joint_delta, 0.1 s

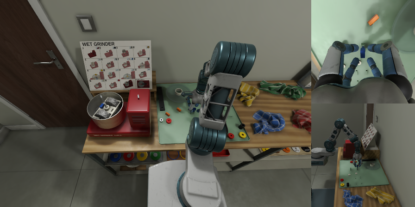R joints 9 5 20 127 0 34 30, 526 -96 75, 0 0 -100, 73 -69 0, 42, tips 0 -30 158, 31 0 158, 0 31 158, -31 0 157. Torso joints 589. Base. Camera 15 163 775, 62 0 -79, -1 -100 0

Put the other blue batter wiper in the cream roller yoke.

R500500515502500482500484t500510500i491500500m500490500r509500500
